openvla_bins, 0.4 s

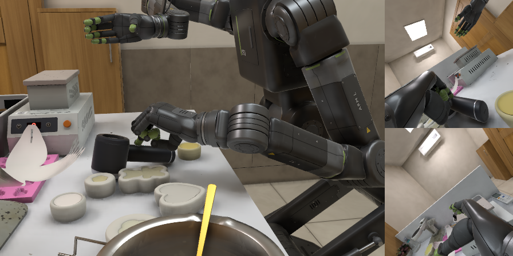R -196 -243 844, -26 40 -88, -96 -14 22, 96, tips 15 -12 123, 21 106 124, 4 106 125, -13 107 122, -28 104 102. L -101 29 698, -70 58 43, 63 77 -1, 0, tips 21 -44 80, 17 -51 125, 6 -44 74, -10 -40 66, -23 -39 59. Camera 284, -1 -96 -28

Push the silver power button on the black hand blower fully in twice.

128 128 128 128 128 128 255 128 128 128 128 128 128 128 128 128 128 128 128 128 128 128 128 123 127 128 128 128 0 128 128 128 127 130 127 128 128 128 128 128 128 128 128 128
